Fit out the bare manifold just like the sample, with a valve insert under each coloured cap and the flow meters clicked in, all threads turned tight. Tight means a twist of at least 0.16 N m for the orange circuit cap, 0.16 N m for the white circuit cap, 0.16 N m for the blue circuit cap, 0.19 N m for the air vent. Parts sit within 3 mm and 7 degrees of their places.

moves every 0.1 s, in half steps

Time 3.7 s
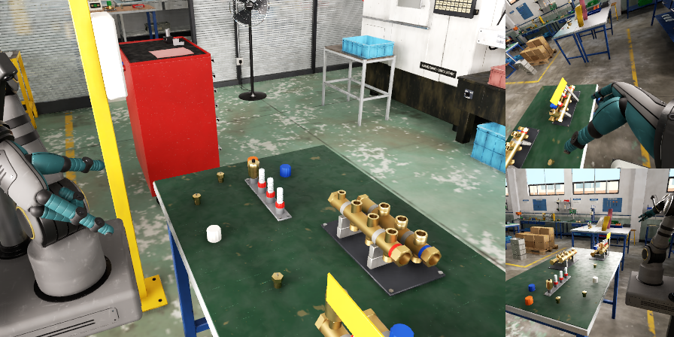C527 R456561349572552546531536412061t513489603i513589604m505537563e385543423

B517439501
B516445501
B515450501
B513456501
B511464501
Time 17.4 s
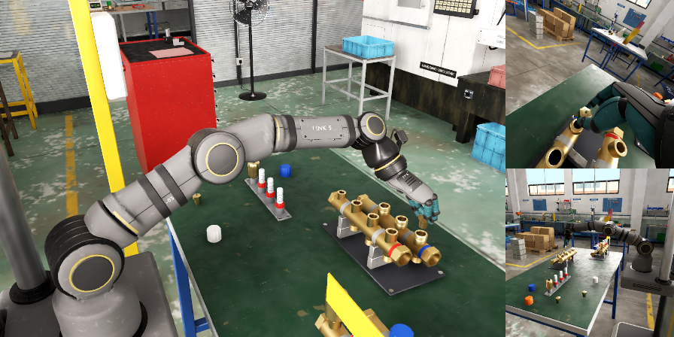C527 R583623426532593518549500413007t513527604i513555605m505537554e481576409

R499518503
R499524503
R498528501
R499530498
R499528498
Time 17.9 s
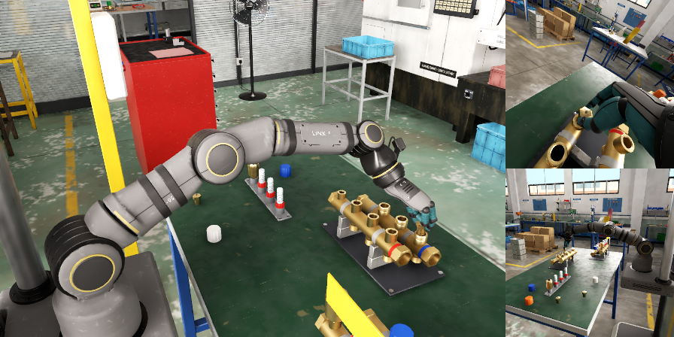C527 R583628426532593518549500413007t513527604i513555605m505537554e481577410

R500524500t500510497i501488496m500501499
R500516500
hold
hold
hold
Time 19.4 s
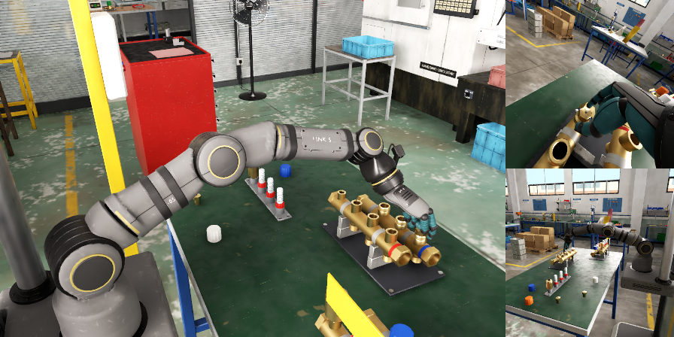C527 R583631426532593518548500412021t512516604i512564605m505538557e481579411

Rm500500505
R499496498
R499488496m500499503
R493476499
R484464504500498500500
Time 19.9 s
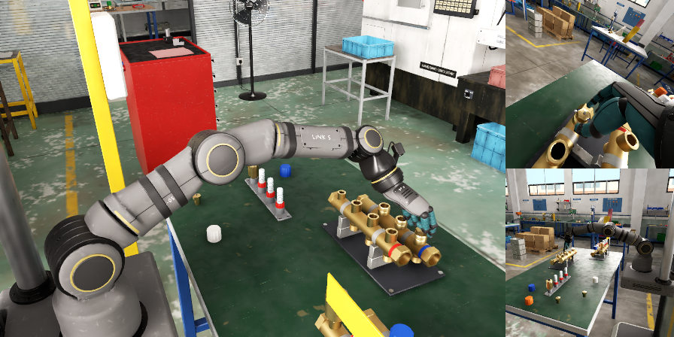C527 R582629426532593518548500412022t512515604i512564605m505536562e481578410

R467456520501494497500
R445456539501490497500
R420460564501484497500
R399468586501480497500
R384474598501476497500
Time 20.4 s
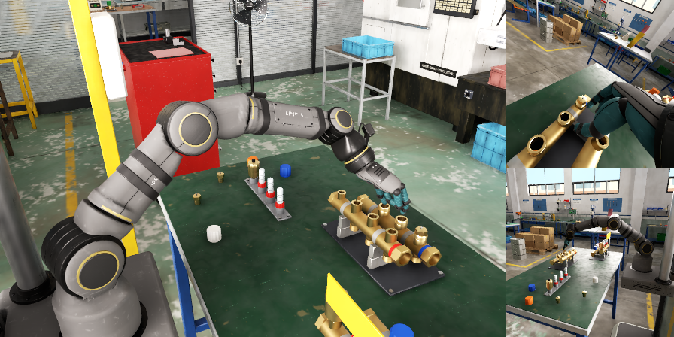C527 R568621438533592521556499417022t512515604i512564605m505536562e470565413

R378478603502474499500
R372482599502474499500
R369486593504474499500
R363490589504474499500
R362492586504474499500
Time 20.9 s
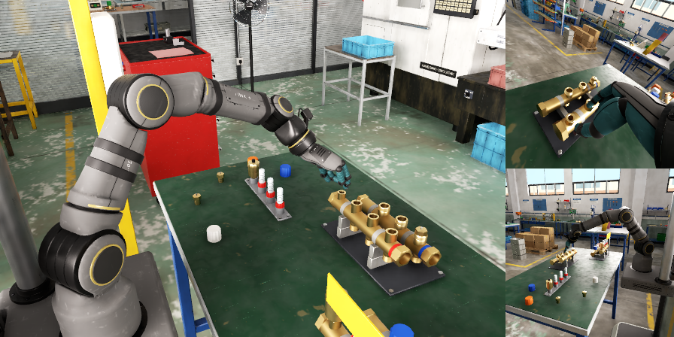C527 R541618458530591529571500429022t512515604i512564605m505536562e452553413

R359496583502472499500
R356498577502472499500
R353504570504472499500
R351510564504472499500
R351516558504472499500
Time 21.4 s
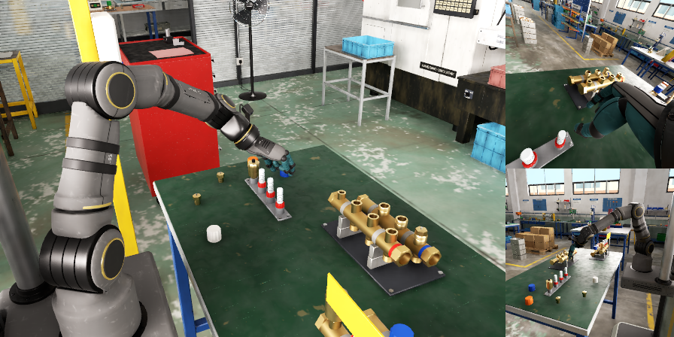C527 R510619474525590537584500445022t512515604i512564605m505536562e439546409

R349522554504472499500
R349528548504472499500
R351540543504472499500
R354552535504472499500
R357566530503474501500
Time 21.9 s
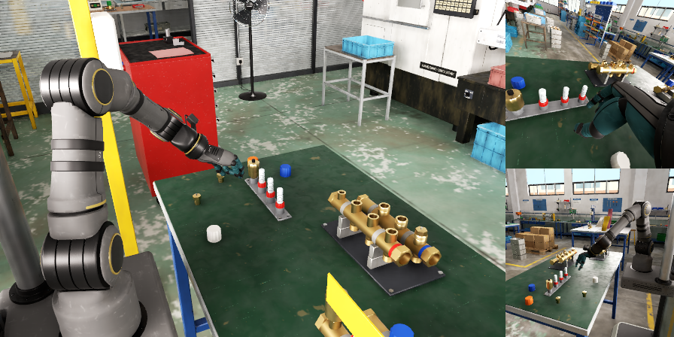C527 R479626484518588544593499463022t512515604i512564605m505536562e431544407

R363570523503474501500
R372570519503476501500
R394560515504480500500
R420546511503484501500
R450528505
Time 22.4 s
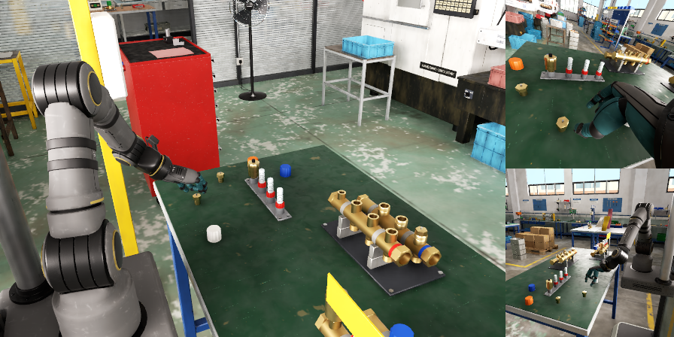C527 R456639488512587547597500477022t512515604i512564605m505536562e424547411

R477514501500494500500
hold
hold
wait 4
R502498499
R502498499500502500500
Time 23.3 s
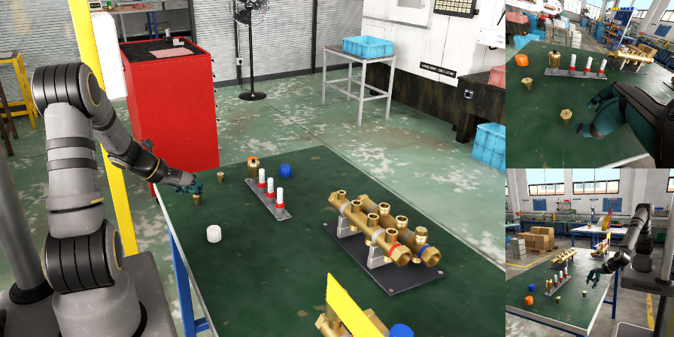C527 R453640488511587547598500478022t512515604i512564605m505536562e424547412

R502504506500510500500
R503510514501520502500
R507520527501534502500
R508528536501544502500e497550568
R510532535500538500500e501552566
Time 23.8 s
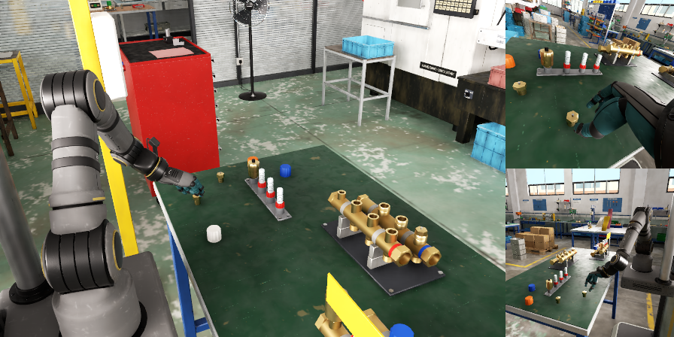C527 R454644493520587544592500460022t512515604i512564605m505536562e423552419

R510532530500526500500
R510524520
R507516512
R505508507
hold
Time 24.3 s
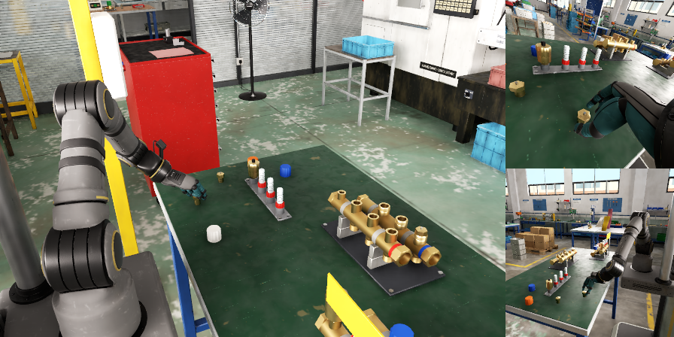C527 R456648497523587543588500452022t512515604i512564605m505536562e423558426

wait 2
Rt500503500i500497500
Rt500505500i500495500
R502500499500502500500i500495500
Rt500504500i500495500
Rt500504500i500494500
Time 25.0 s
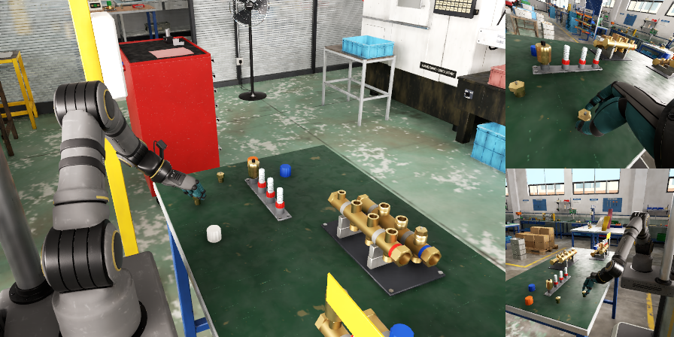C527 R456648497524587542588500452014t512520604i513558605m505536562e423559427

Ri500494500
Rt500504500i500494500
R502498499502502499500t500504500i500494500
R502492499t500501500i500497499
R504482499t501505499i501493498m500500499
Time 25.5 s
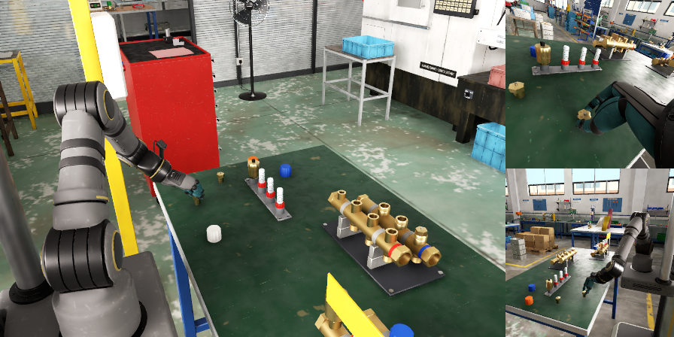C527 R456648497524587543587500451010t512522605i513553606m505536562e423559427

R507458497t501510497i502490496m500500497
R516432496501502502500t502512497
R528402495501504502500t501513497i502489497m500500497
R543382494500508500500t501512497m500500497
R566380487500510500500
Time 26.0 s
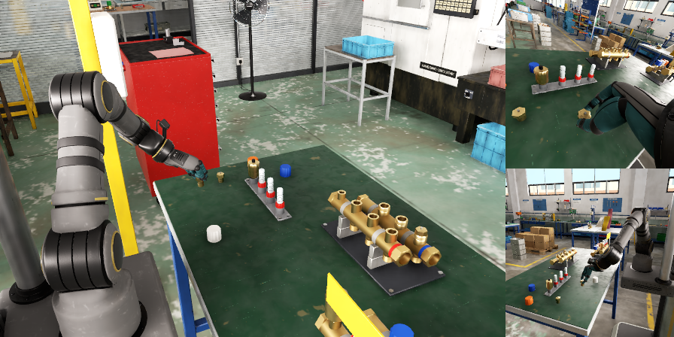C527 R461631496525587542586500449008t512524604i513552606m505537558e425553421

R589392479498514501500i501488496m500500497
R615420471498518501500
R636448463500522500500
R651468457500524500500m500500498
R658478454500524500500
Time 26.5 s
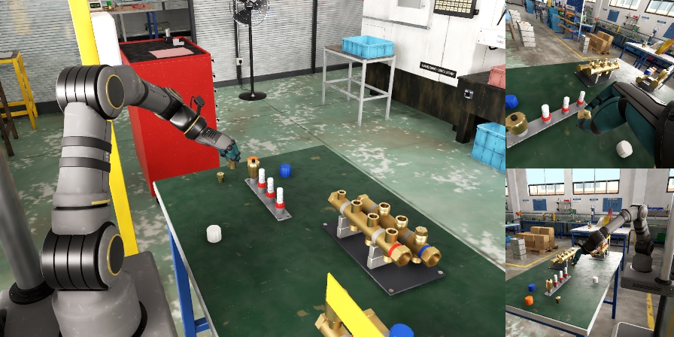C527 R486617490530587538578501437008t512524604i513552606m505537555e432549415

R662480452500524500500
R661482450499524498500m500501498
R660484447501524497500
R657488441502524499500
R654494432502524499500
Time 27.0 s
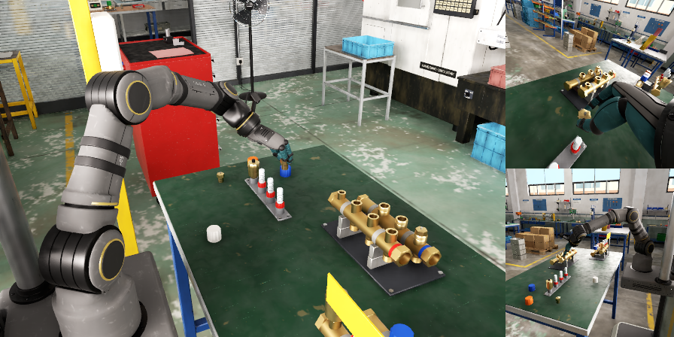C527 R519614479536587532566500425009t512524604i513552606m505538552e442552418

R651498424500524500500
R648502419499524498500
R645506416499522498500
R640510409502522499500
R638512404502522499500
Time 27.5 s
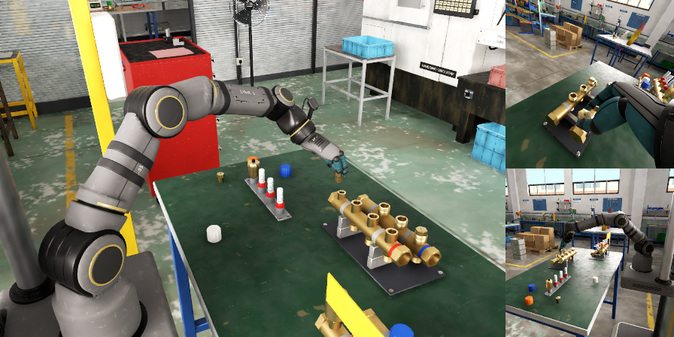C527 R550615462541588526552500415009t512524604i513552606m505538552e456560420

R634516399502522499500
R628520399499522498500
R615524404499520498500
R596526418499516498500
R569524440502512499500
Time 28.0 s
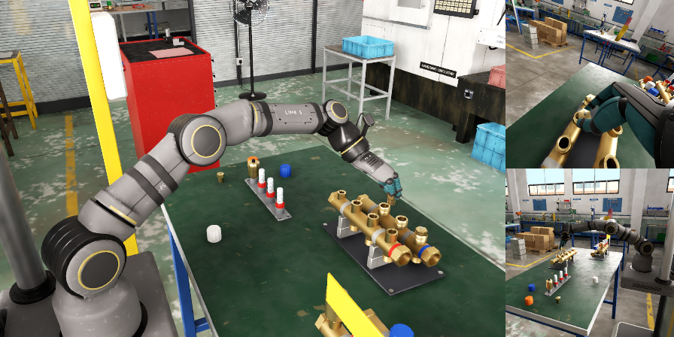C527 R574620443544588519540500408009t512524604i513552606m505538552e472572417

R543520463
R520512481
R508506493
hold
hold
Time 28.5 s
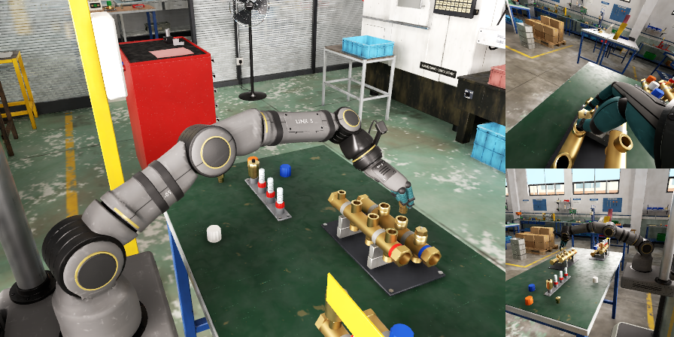C527 R578623440545587519538501407009t512524604i513552606m505538552e476577416

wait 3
R499502498
R501506497
R501512497
R500518496
R499524496
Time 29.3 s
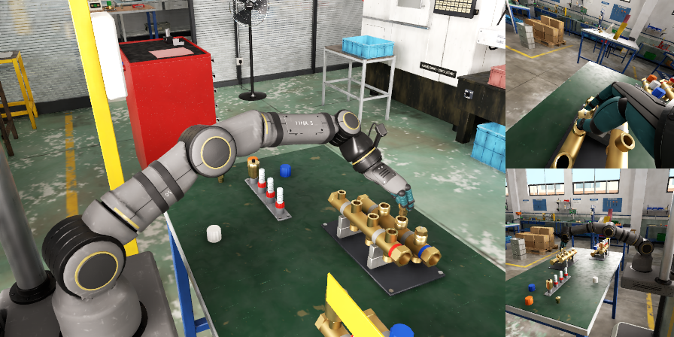C527 R578624439545587519538500407009t512524604i513552606m505538552e476577416

R499526498
R499528498
R499528498
R499524498
R499516498
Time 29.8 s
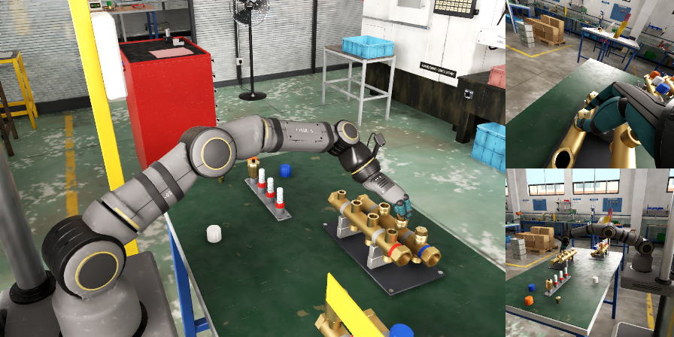C527 R578630439545587519538500407009t512524604i513552606m505538552e476578417

R501508497
hold
hold
R500502500
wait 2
R500500500500502500500t501506499i501494499
Rt500499500i500499500
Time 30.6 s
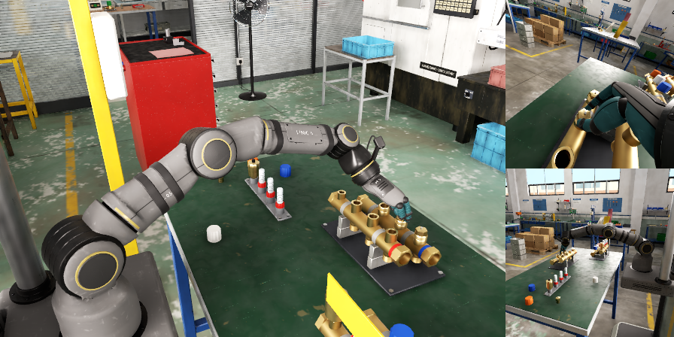C527 R578631439545587519538500407009t513523605i513552606m505538552e477579417

Ri500501500
Rt500498500i500501500
Rt500498500i500502500
Rt500497500i500502500
Rt500492500i500510499m500499504
Rt500494500
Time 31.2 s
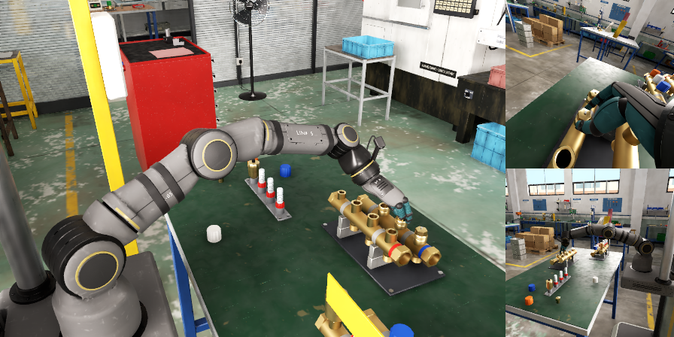C527 R578631439545587518537500407016t512519605i513557606m505537553e477579417

Rm500498506
Rt500499500i500502500m500500506
R499496498m500500505
R499490496
R493480499m500500502
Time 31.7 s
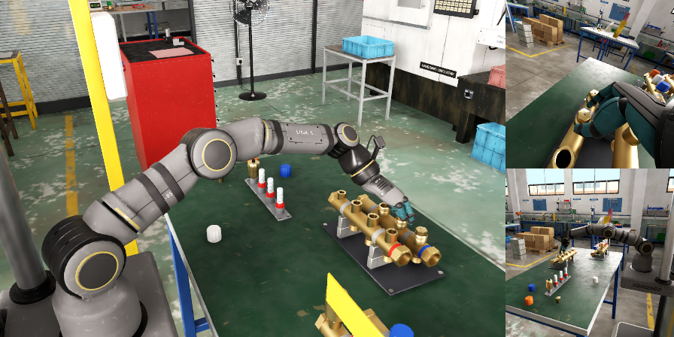C527 R578631439545587518537500407022t512515605i513563605m505536561e477579417

R486466503
R471458518499496498500
R454454540501490497500
R434460565501486497500
R415466590503482497500
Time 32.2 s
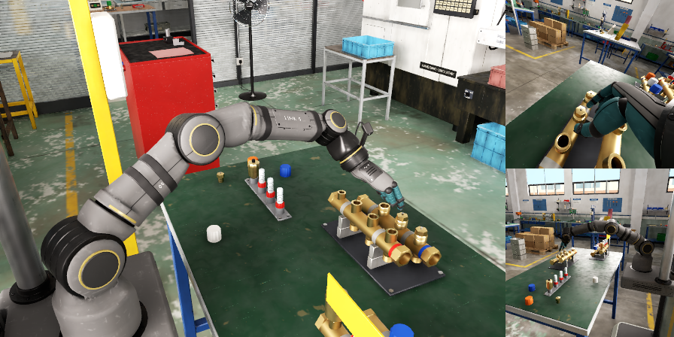C527 R571623445546587521541500409022t512515605i513563605m505536562e470571418

R404474605502478495500
R396478611502476495500
R391482610502476495500e437464515
R388486608502476495500
R385490605505476496500
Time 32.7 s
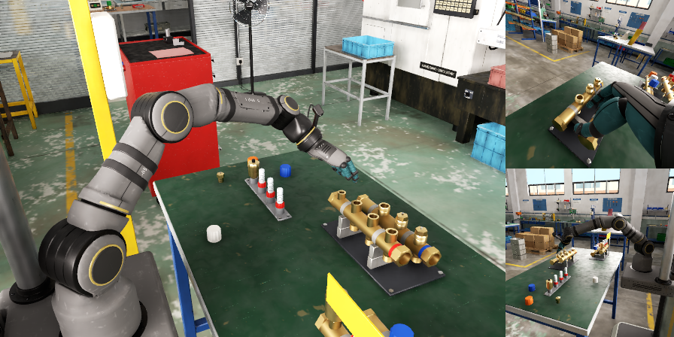C527 R550619468545584529555500417022t512515605i513563605m505536562e457562422

R379492602505476496500
R378496599505476496500
R376500595505476496500
R375508591505476496500
R371514586505474496500
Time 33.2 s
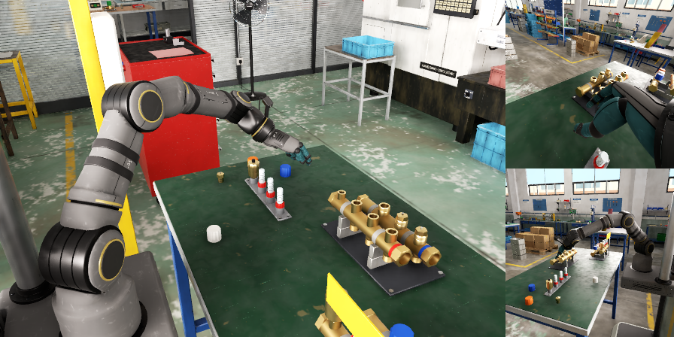C527 R524618489542582540569500427022t512515605i513563605m505536562e444559425

R369520583505474496500
R368526579505474496500
R369536572505476496500
R370546567505478496500
R371558560505478496500
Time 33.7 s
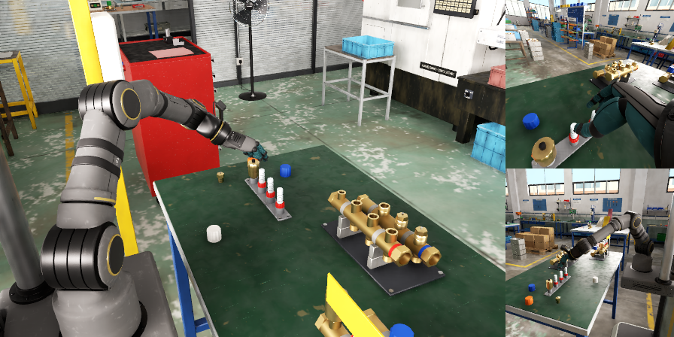C527 R496624506537579549581499441022t512515605i513563605m505536562e433559428

R373570555506478498500
R380574550506478498500
R387572545504480499500
R407560537504482499500
R431544528
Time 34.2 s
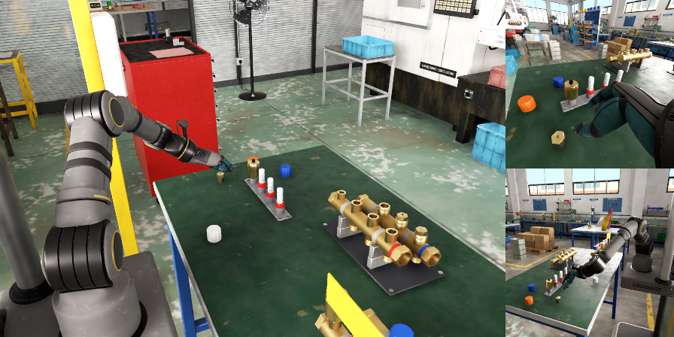C527 R472639517531577557588499453022t512515605i513563605m505536562e423566433

R459526516502492499500
hold
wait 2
R501500497
hold
hold
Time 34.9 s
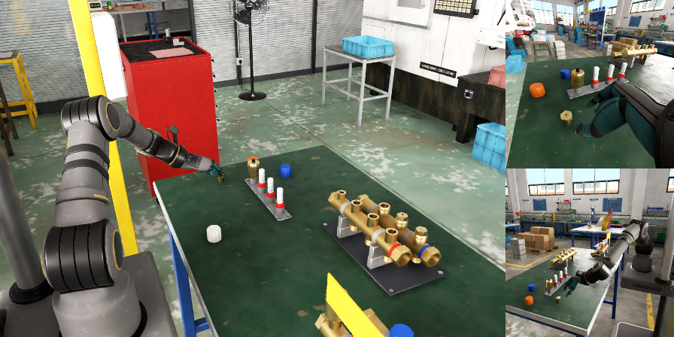C527 R466642519529576558590499456022t512515605i513563605m505536562e421568434

hold
R507504506501492502500
R513508512501482502500
R522516522501468502500
R527520530501460502500
R524524533502466499500
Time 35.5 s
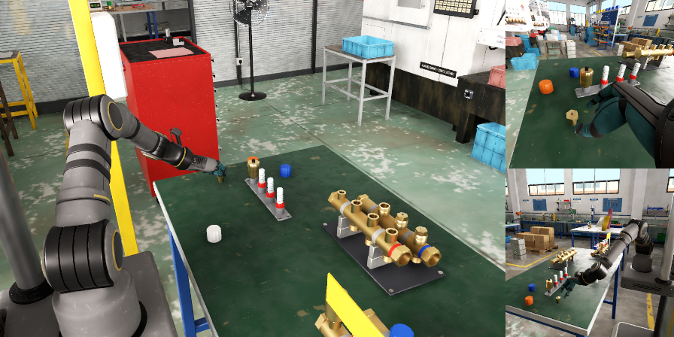C527 R468645522520576562595500470022t512515605i513563605m505536562e423568434

R519524531502478499500
R512518523
R507512517501496502500
hold
hold
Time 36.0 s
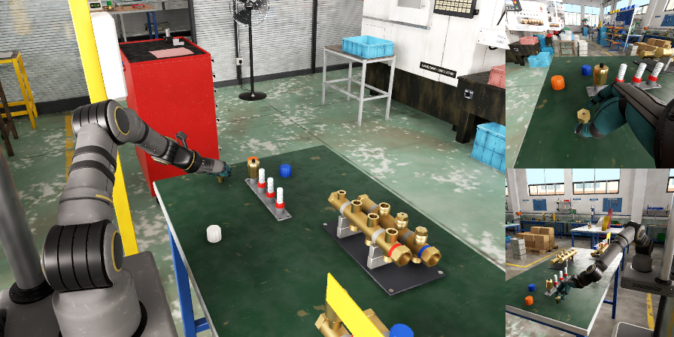C527 R470648527513576564598500479022t512515605i513563605m505536562e425571436

R502500499
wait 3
Rt500503500i500497500
Rt500506500i500495500
Ri500495500
Rt500505500i500495500
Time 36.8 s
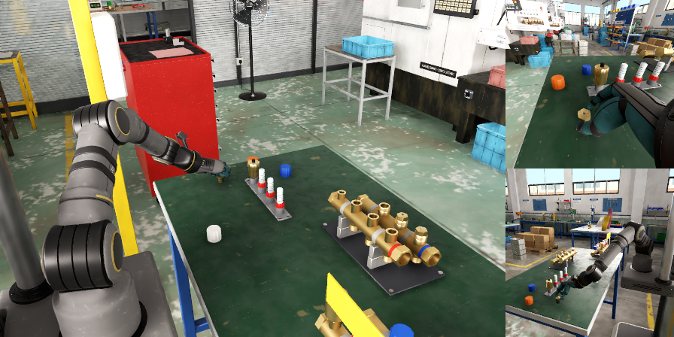C527 R471649527513576564598501479015t512520605i513559605m505536562e425572436

R502500499500502500500t500505500i500495500
Rt500505500i500495500
Rt500505500i500495500
R502498499t500502500i500495500
R502492499t500504499i500496499
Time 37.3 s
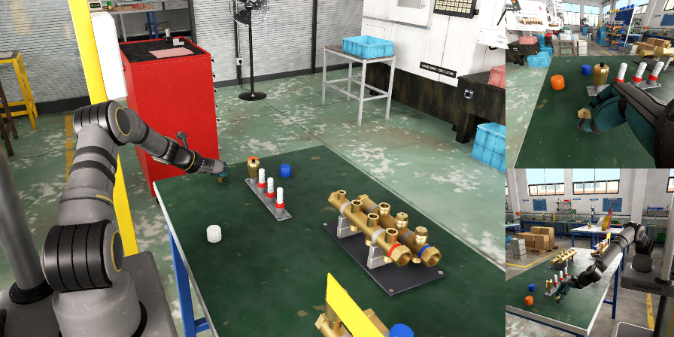C527 R471649527514576564598501478009t512523605i513554606m505536562e425572437

R502482499t501508497i501493497m500500498
R507458495500502500500t501512496i502490496m500500497e512478487
R516434491500504500500e518466480
R535408484500510500500i502490497m500500497
R551394477500514500500m500500497
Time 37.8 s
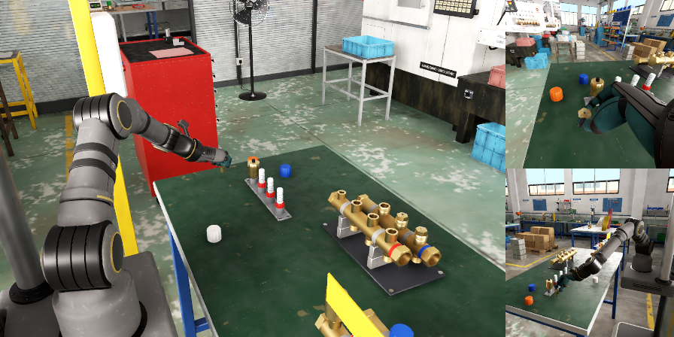C527 R474637526516576563597501475007t512525604i513554605m506536559e427567434

R576398463500520500500
R598414448500526500500m500500497
R618442435500532500500
R632464426500536500500
R640478420500538500500m500500498
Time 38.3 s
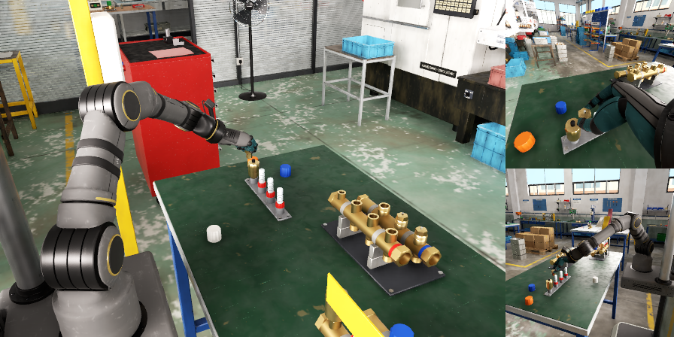C527 R496623515528576559590501456007t512525604i514554605m506536555e434560428

R642484419500540500500
R643486417500540500500
R642488415500540500500t502510497m500501499
R638490410500540500500
R634490405499540498500
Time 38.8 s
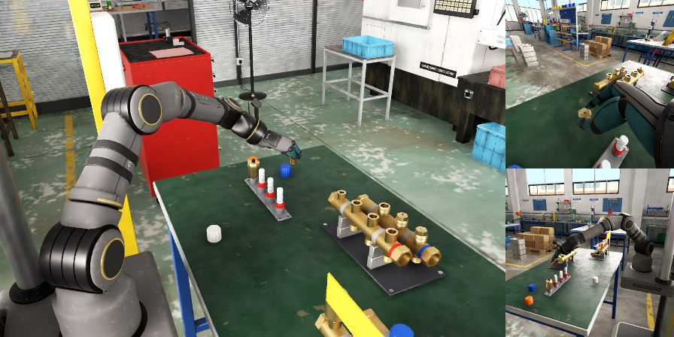C527 R526621497544576549574501432008t513525604i514554605m506537553e444562427

R630494400499540498500
R629496397500540500500
R626498391500540500500
R621498387500538500500
R616498382500538500500
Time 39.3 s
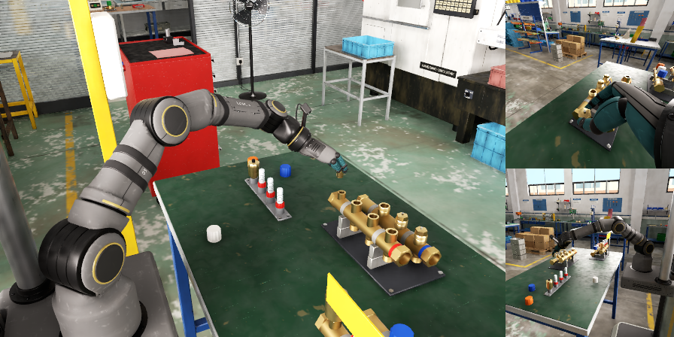C527 R552620475555576534552500414008t513525604i514554605m506537553e456567427

R612500382500538500500
R600504391500536500500
R586510407499530498500
R559512433499522498500
R537512457
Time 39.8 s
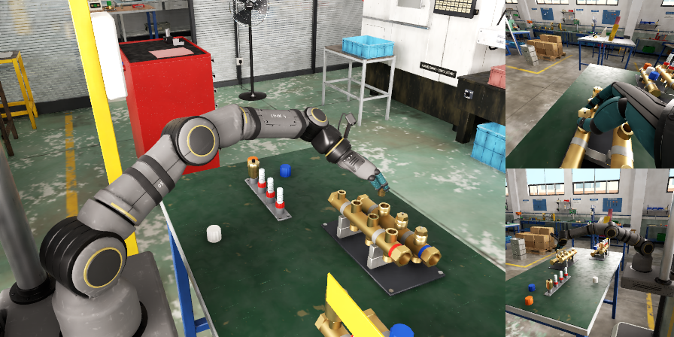C527 R571622455562576521532500405008t513525604i514554605m506537553e468576424

R517508478502506499500
hold
hold
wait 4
R500502500
R500506500
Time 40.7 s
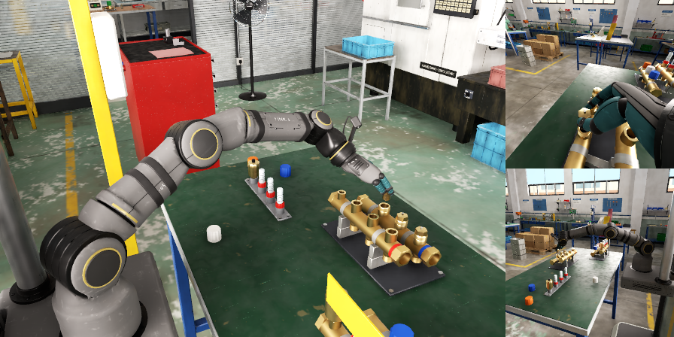C527 R572623454562576520530501405008t513525604i514554605m506537553e470577424

R498512501
R497518499
R497524499
R499528498
R499530498
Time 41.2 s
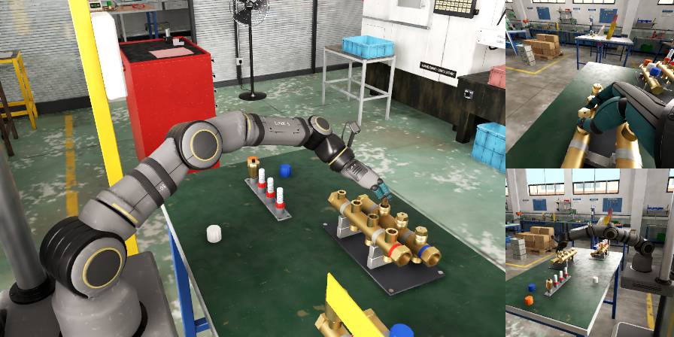C527 R572627454562576520530501405008t513525604i514554605m506537553e470578424

R499528498
R499524498
R499516498
hold
hold
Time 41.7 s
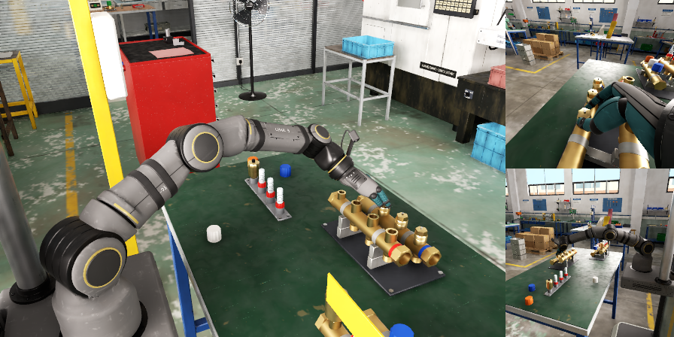C527 R572632454562576520530501405008t513525604i514554605m506537553e470580425

R502500499
hold
hold
hold
R499500498t501505499i500495499
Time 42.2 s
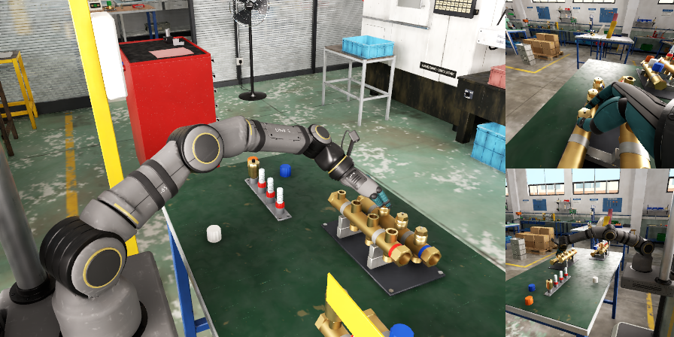C527 R572632454562576520530501405008t513525604i514554605m506537553e470580425

Rt501500500i500499500
R499500498500502500500t500499500i500501500
Rt500498500i500502500
Rt500498500i500502500
Rt500497500i500503500
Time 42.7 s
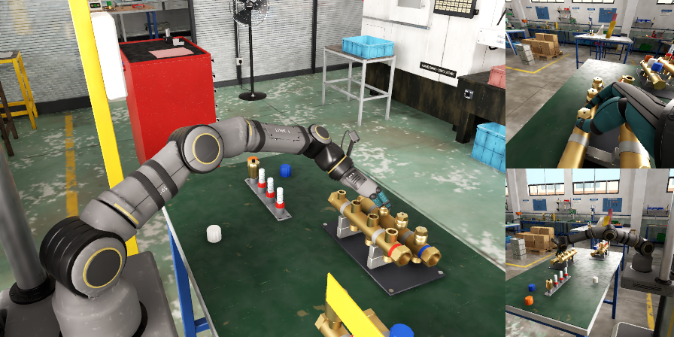C527 R572632454562576520530501404011t513523604i513556605m506537553e470581425

Rt500493500i500507500m500499503
Rm500500505
Rm500500505
Rm500500505
R499494498t500498500i500502500m500500504
